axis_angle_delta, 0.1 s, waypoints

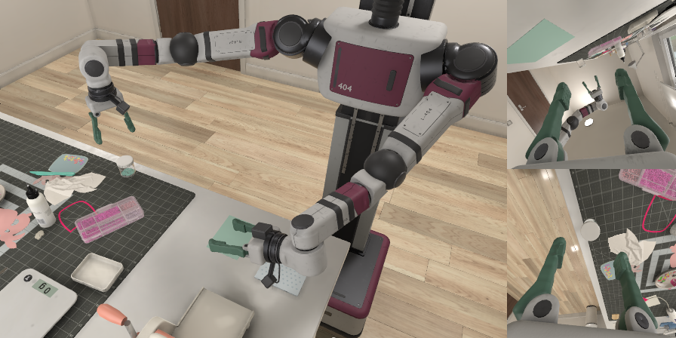R 384 -612 917, 0 0 -100, 89 -46 0, 80. L 517 -173 856, -6 -95 -30, 97 -12 19, 75. Camera 988 136 1563, -66 -34 -67, -45 89 0

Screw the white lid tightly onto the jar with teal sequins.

done
